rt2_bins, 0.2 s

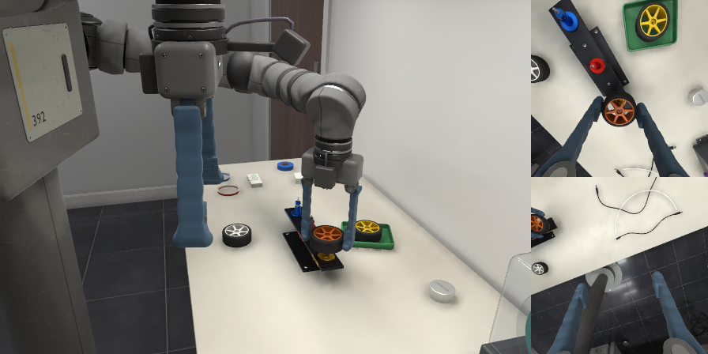R 399 -270 299, 0 0 -100, 7 -100 0, 124. L 567 20 87, 0 0 -100, 92 -40 0, 63. Camera 486 -660 491, -5 92 -39, 100 5 0

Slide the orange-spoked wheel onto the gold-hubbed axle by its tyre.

0 128 128 128 128 128 128 0 127 128 126 128 128 128 145
